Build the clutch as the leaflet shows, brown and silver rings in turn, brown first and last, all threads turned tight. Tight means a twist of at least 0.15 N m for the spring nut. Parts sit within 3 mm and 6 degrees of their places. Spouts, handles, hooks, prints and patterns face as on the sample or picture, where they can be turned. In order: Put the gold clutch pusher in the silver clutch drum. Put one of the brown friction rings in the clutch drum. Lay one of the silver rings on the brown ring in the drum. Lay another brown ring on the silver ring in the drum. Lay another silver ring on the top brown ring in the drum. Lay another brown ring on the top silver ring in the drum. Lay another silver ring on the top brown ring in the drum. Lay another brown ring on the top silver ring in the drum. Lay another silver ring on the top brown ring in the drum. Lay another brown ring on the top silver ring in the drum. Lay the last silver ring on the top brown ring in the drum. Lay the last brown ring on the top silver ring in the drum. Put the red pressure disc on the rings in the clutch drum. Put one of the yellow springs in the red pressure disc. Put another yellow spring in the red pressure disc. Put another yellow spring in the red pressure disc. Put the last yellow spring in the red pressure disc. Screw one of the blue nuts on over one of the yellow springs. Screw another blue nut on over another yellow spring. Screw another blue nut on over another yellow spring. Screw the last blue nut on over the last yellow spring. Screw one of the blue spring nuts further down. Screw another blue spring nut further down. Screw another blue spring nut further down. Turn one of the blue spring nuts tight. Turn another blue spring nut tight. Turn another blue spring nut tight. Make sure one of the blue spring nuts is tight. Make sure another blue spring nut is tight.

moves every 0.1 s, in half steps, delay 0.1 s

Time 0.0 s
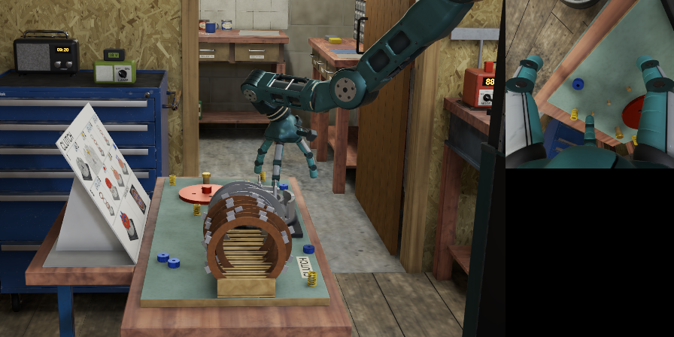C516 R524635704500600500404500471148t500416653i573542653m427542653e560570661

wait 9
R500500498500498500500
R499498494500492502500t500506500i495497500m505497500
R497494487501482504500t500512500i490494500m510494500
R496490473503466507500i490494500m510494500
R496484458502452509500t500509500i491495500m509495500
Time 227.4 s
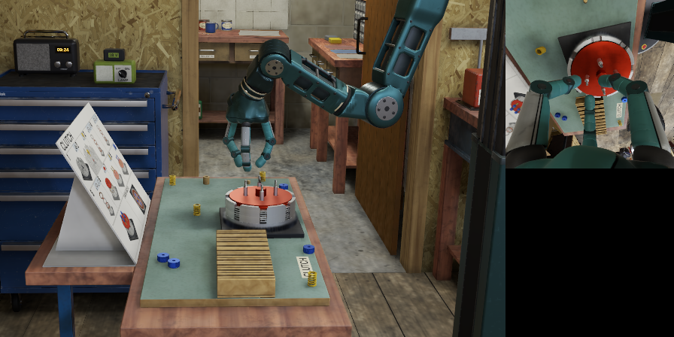C516 R500610648503600498582496443030t500477652i520512652m479512652e571578654

R409536534501464504500t500512495i485492493m515491493
R414554531501468504500t500502499i497499499m503499499
R427566526501472504500t500495502i505503503m495503503
R443568521501478506500t500491504
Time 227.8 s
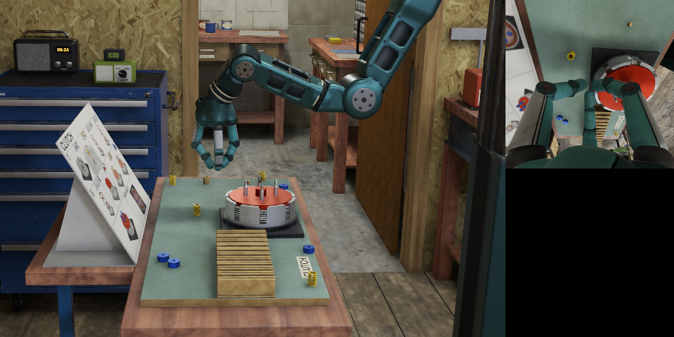C516 R482616655502600499594498465006t500487649i509505647m491505647e561574657

R462560515501484504500
R478546508499492504500
R489528502500496502500
hold
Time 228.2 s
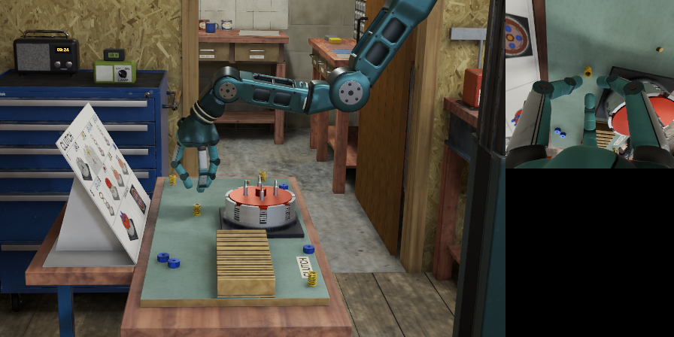C516 R473628658501600500597499476027t500478652i519511653m481511653e556571659

R500504500
hold
hold
hold
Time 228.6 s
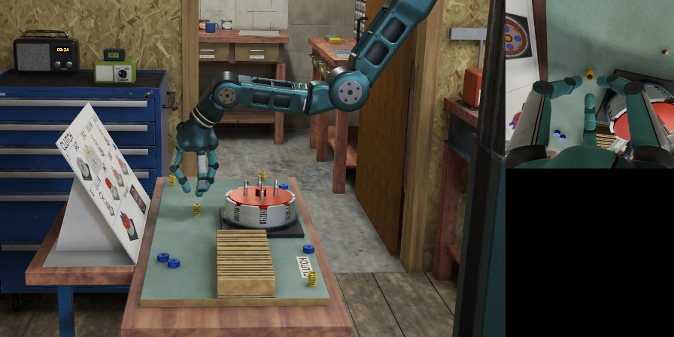C516 R473629658500600500597500477028t500478653i519511653m481511653e556571659

R500506500
R500512500
R500524500
R498532500
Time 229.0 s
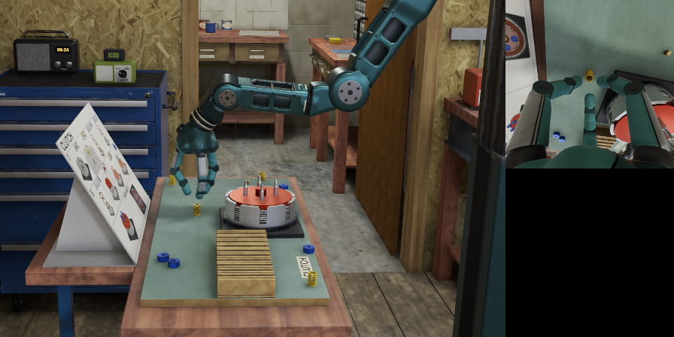C516 R473631659500600500597500477028t500478653i519511653m481511653e556571659

R500536500
R500532500t500503500i497498500m503498500
R500524500500500502500t500505500i495497500m505497500
R500514500t500505500
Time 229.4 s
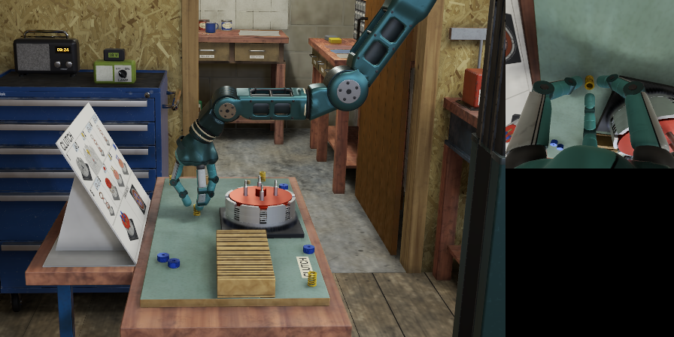C516 R473638658500600500597500477025t500479653i518510653m482511653e555570659

R500506500t500505500i495497500m505497500
R500502500t500505500i495497500m505497500
Rt500505500i495497500m505497500
Rt500501499i499499499m501499499
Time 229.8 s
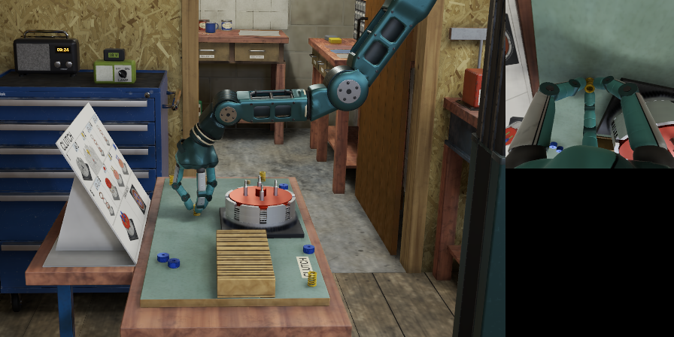C516 R473639658500600500597500477014t500485653i513508653m487508653e555570659

Rt500504497i494496496m506496496
Rt500509495i489493493m511493493
Rt500511494i485492491m515492491
Rt500511495i486492492m514492492
hold
R500494500
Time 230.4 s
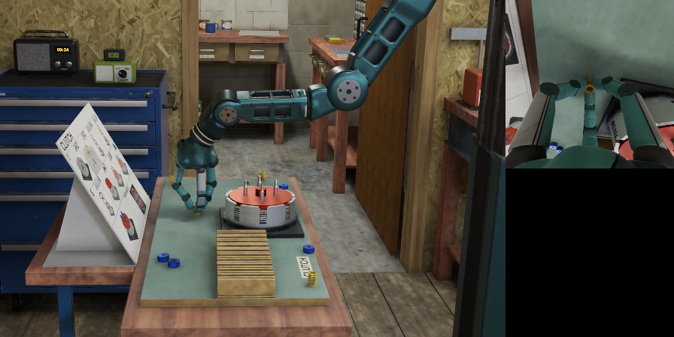C516 R473639658500600500597500477011t500486652i512507652m488507652e555570659

R500484500
R504466499
R511450494
R525432487500500498500
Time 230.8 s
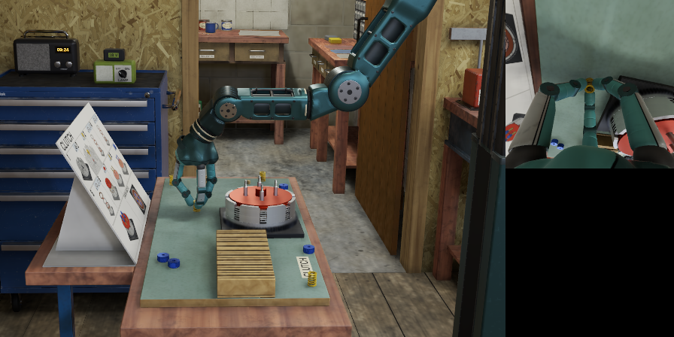C516 R473636658499600500597500477011t500486652i512507652m488507652e556571659

R539422480500502498500
R553418472
R564422466500502498500
R572430460500502498500
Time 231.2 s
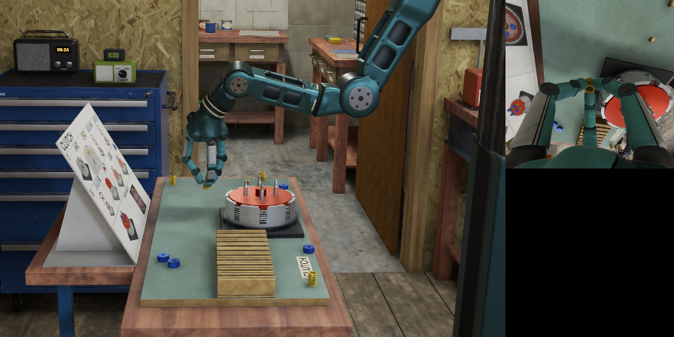C516 R480621655499600500597501476011t500486652i512507652m488507652e562574657

R574444458500504498500
R569468463
R560490470
R539508480498502500500
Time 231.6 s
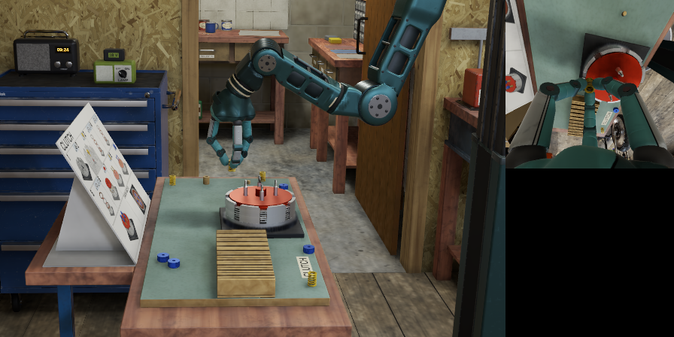C516 R495609647499600500597501474011t500486652i512507652m488507652e571578655

R521514488
R509512496
R502504498500500498500
hold
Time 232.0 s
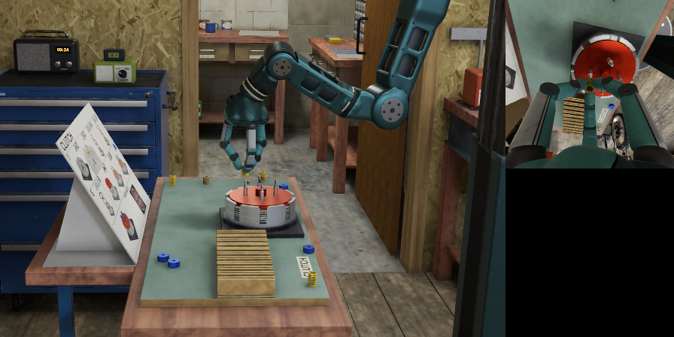C516 R500611644499600499596501473011t500486652i512507652m488507652e576580655

hold
R500504500
R500508500
R502516500
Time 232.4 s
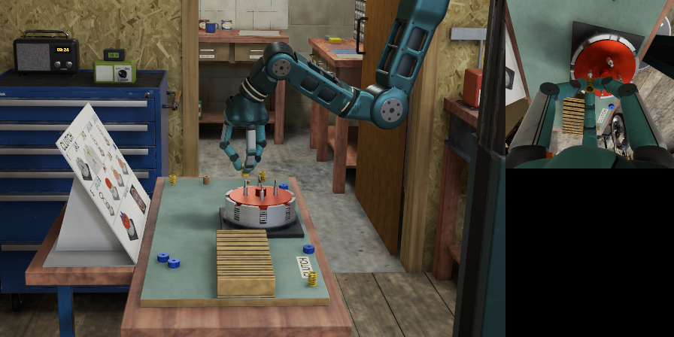C516 R500611644500600500596500473011t500486652i512507652m488507652e576579655

R502524500
R502532500
R500534500
R500532500
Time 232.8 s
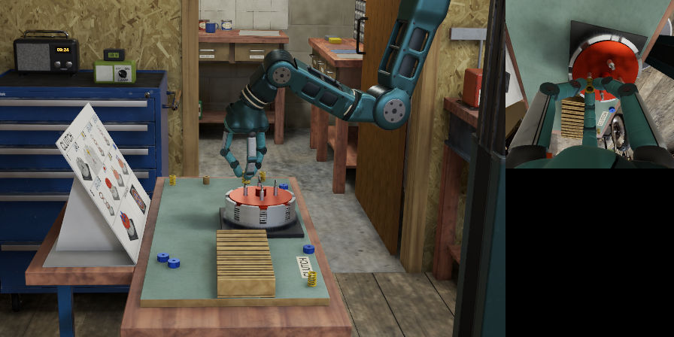C516 R501616644500600500596500473011t500486652i512507652m488507652e578580655

R500526500
R500518500
R500510500t500507497i490494495m510494495
Rt500503499i496498498m504498498
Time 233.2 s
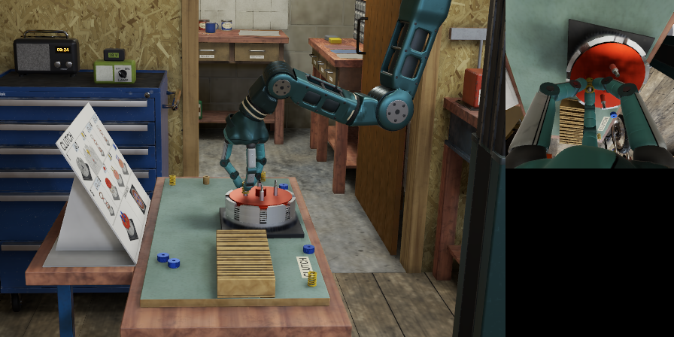C516 R501621644500600500596500473011t500486652i512507652m488507652e579580656

Rt500499500i501500500m499500500
Rt500499500i501501500m499501500
Rt500498500i502501500m498501500
Rt500498500
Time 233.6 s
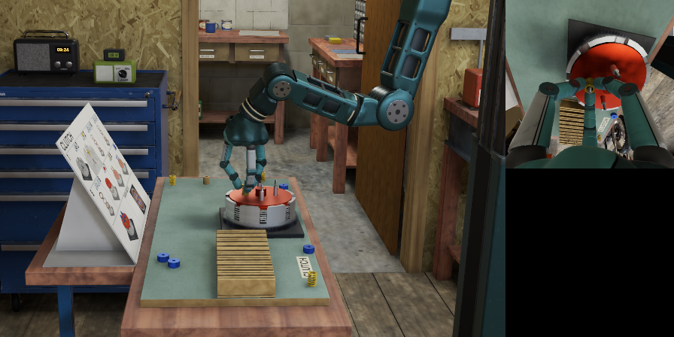C516 R501622644500600500596500473014t500484652i513508653m487508653e579580656

Rt500497500i503502500m497502500
hold
Rt500498500
Ri502501500m498501500
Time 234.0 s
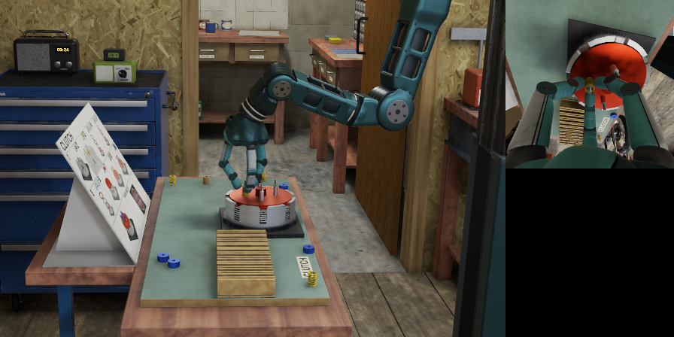C516 R501622644500600500596500473020t500481652i516509653m484509653e579580656

Rt500499500
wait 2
R500498502
R500494502
R500482500i502501500
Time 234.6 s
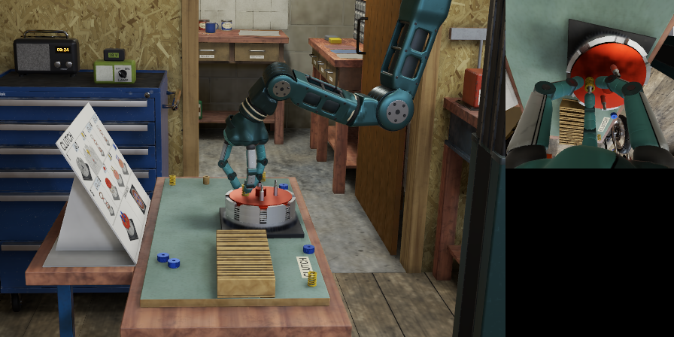C516 R500622644500600500596500473023t500480652i517510652m482510653e579580656

R503468495
R508456481i501500500
R514450464500498500500t500498500i501501500m498501500
R521456439500494500500
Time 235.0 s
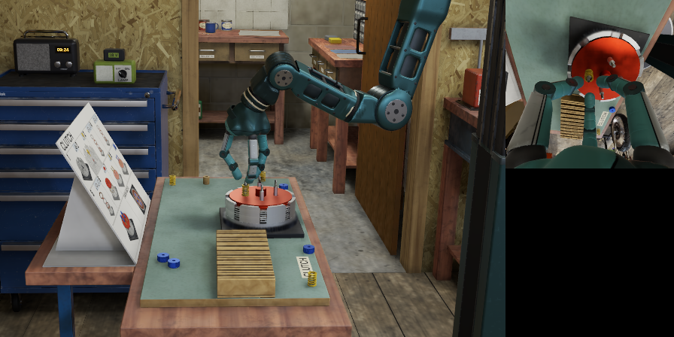C516 R502615641500600500596500473024t500480652i518511652m482510653e578580655

R530468416500492498500
R538488398500492498500
R544502389500492498500
R544512387500492498500
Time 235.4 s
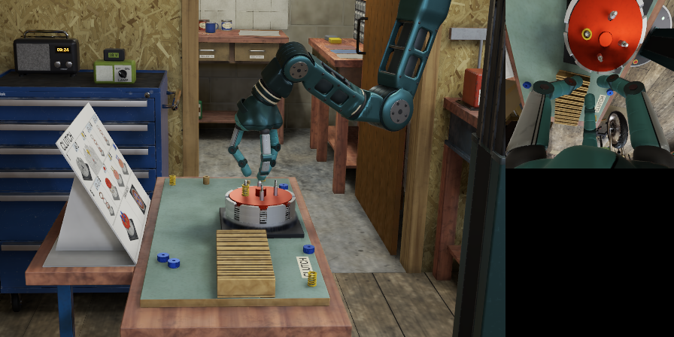C516 R508610623500600500598500479027t500478652i519511652m481511653e577579650

R544516389500492498500
R543520393500492500500
R543520393498492500500
R543522393498492500500
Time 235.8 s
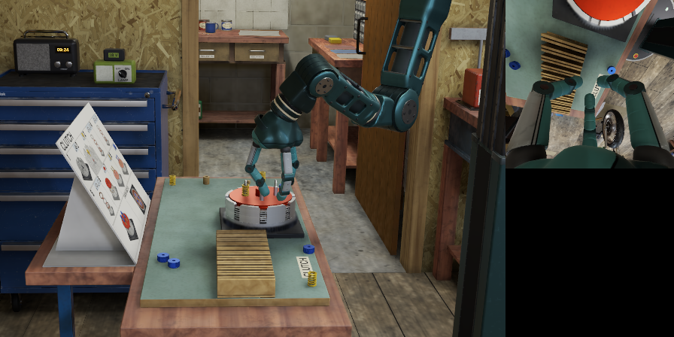C516 R517613600500600501599500484028t500478652i519511652m481511653e578578642

R543526393498492500500
R543534393498490500500
R542542396498492502500
R537548412498494502500
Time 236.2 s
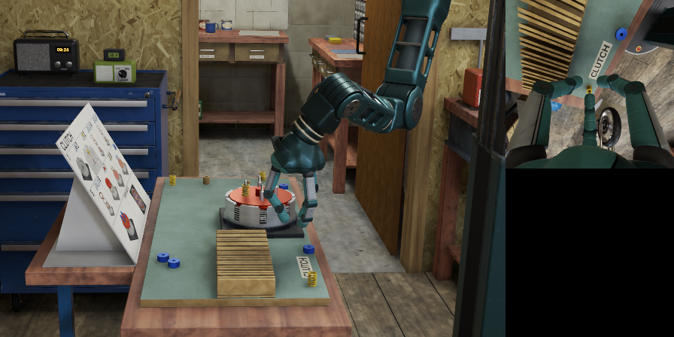C516 R526619578501600501600499491028t500478652i519511652m481511653e579575631

R529548430500494502500
R520540455
R511530476498498500500
R504516491
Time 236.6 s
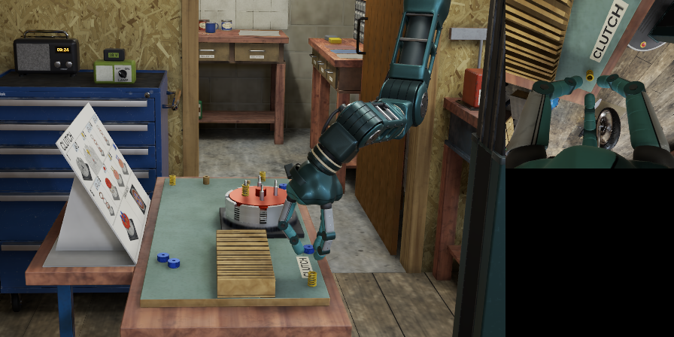C516 R532628565500600501600500494028t500478652i519511652m481511653e580571623

hold
hold
hold
R500506502
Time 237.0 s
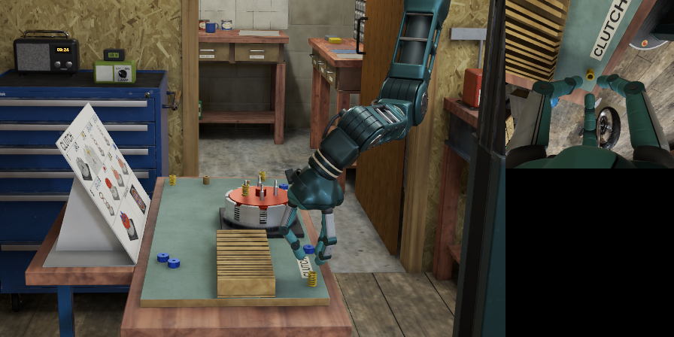C516 R532630564500600500600500494028t500478652i519511652m481511653e580571622

R500514502
R500524502
R500530500
R500534502
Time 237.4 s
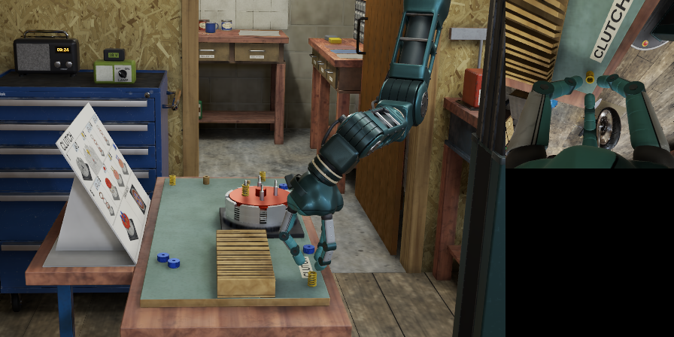C516 R532633564500600500600500494028t500478652i519511652m481511653e580571622

R500532500t500503500i498499500m503498500
R500524500t500505500i496498500m505497500
R500514500t500505500
R498506500t500505500i496498500m505497500
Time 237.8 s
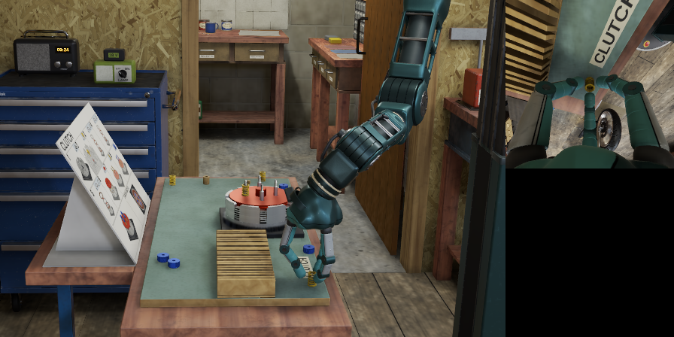C516 R532639565500600500600500494022t500481652i517510652m483510653e579570621

Rt500505500i496498500m505497500
R500500500t500505500i496498500m505497500
Rt500503500i495497500m503498500
Rt500503498i495497497m506497497
